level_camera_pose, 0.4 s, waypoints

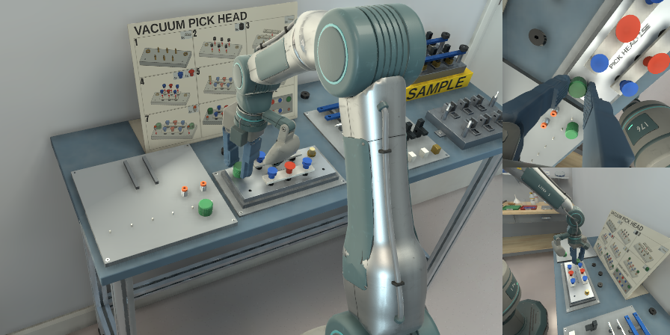R 69 783 845, 1 100 -1, 76 -1 -65, 28. Camera 824, 7 67 74, 99 -11 0
R517696461501600499576499435028

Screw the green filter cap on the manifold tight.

R515696460500600500503500400018
